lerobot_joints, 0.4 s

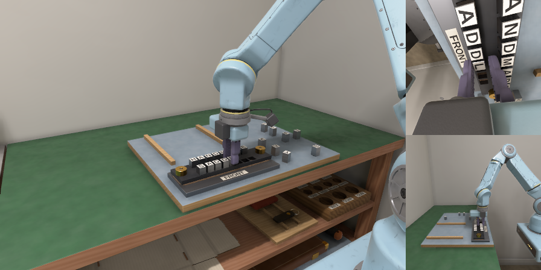R joints 33 35 49 127 -57 44 -53, 453 31 64, 0 0 -100, 100 0 0, 21. Torso joints 525. Camera -37 391 363, 81 -46 -37, -50 -87 0
{"j1.pos": 33.4, "j2.pos": 34.8, "j3.pos": 49.2, "j4.pos": 126.9, "j5.pos": -56.7, "j6.pos": 44.0, "j7.pos": -52.5, "grip.pos": 29, "t1.pos": 525.5}

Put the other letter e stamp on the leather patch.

{"j1.pos": 36.5, "j2.pos": 33.4, "j3.pos": 50.2, "j4.pos": 124.1, "j5.pos": -53.3, "j6.pos": 47.2, "j7.pos": -54.9, "grip.pos": 29, "t1.pos": 525.4}
